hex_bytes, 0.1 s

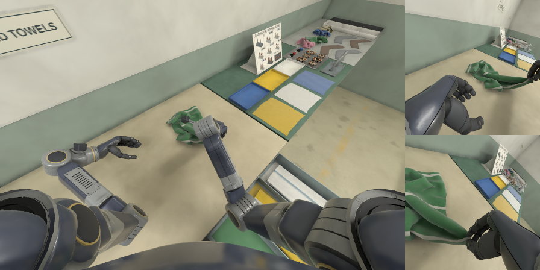R 51 546 378, 0 100 0, 46 0 89, 0, tips 17 42 123, 22 57 126, 4 56 124, -13 51 122, -28 54 109. L -298 529 293, 76 64 0, 0 0 -100, 47, tips 15 -16 125, 21 -78 126, 4 -78 126, -12 -78 122, -28 -80 109. Base. Head 0 54. Camera 1461, 0 81 58, 100 0 0

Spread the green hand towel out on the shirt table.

7CB7F57F9800800800FFF80080080080080080080080080080080080080080080080080080080080080082C800800800800800800800800800800800800800800800800800800800800
